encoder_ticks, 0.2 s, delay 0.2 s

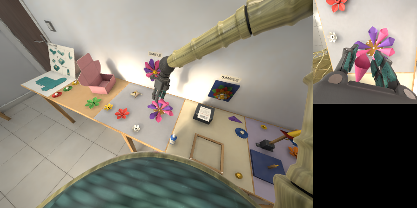R joints 131 7 46 108 -41 -43 5, 619 132 953, -8 18 -98, 83 -53 -16, 45. Torso joints 604. Base. Camera 126 19 1451, 65 16 -75, 25 -97 0
3534,2128,2576,3275,1586,1562,2109,45,604,0,0,2048

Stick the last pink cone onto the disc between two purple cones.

3424,2137,2653,3260,1477,1575,1839,43,603,0,0,2048
